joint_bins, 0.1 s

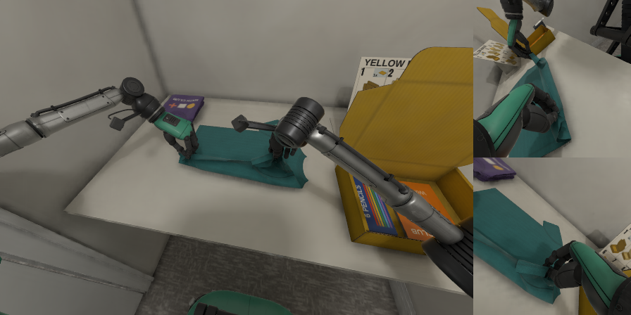R joints 59 23 -57 113 23 -99 60, 505 -17 104, 2 -1 -100, 100 1 2, 0, tips 16 47 122, 29 52 125, 4 55 125, -12 49 122, -27 51 110. L joints 77 64 -74 87 118 -74 -74, 497 267 70, -1 -2 -100, 0 100 -2, 0, tips 15 -44 122, 22 -55 125, 4 -54 124, -13 -50 122, -28 -51 109. Torso joints 222. Base. Head 11 39. Camera 148 17 471, 66 15 -74, 20 -98 -3

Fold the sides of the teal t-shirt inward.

129 128 127 125 129 130 128 0 128 128 128 128 128 128 128 128 128 128 128 128 128 128 128 128 126 128 126 128 128 127 0 128 128 128 128 128 128 128 128 128 128 128 128 128 128 128 128 128 128 128 128 128
